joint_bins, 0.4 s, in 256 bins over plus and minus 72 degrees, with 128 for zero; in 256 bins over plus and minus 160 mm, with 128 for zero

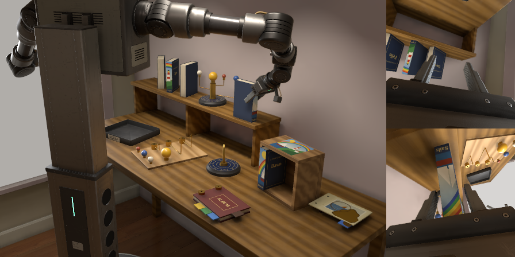R joints 44 87 -72 94 -33 32 43, 430 -505 302, 36 61 -71, -86 51 0, 54. L joints 26 46 -31 122 -51 -51 88, 554 255 327, 74 -24 -63, 31 95 0, 58. Torso joints 929. Base. Camera -1219 -858 788, 88 33 -35, 35 -93 0

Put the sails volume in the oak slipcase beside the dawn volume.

128 127 128 128 128 127 128 32 128 128 128 128 128 128 128 134 128 128 128 128
